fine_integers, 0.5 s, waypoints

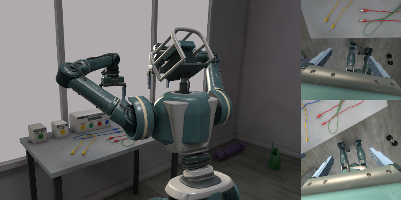R 345 -60 365, 0 0 -100, 0 -100 0, 110. L 362 205 305, 0 0 -100, 0 -100 0, 110. Base. Camera -781 602 562, 86 -47 -21, -47 -88 2
34535,-6013,36463,31411,-19,28,11000,36210,20462,30536,31390,33,42,11000,0,0,0

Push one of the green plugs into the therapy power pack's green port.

34713,-6131,36380,31426,-18,-5,11000,36370,20355,30487,31406,32,4,11000,7987,-5894,198
